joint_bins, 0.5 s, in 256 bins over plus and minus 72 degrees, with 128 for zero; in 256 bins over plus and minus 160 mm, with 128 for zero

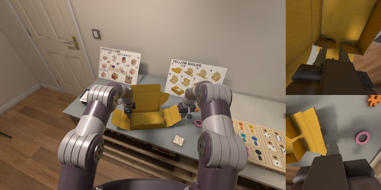R joints 11 41 22 75 -1 36 -13, 542 -281 79, 10 -2 -99, 6 -100 3, 0. L joints -12 47 17 71 -3 38 -73, 564 87 74, 11 1 -99, -99 -5 -11, 39. Torso joints 695. Base. Camera 23 -2 775, 72 -1 -69, -1 -100 0

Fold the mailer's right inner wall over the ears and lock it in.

116 122 124 128 126 138 142 81 128 128 128 128 128 128 128 107 128 128 128 128
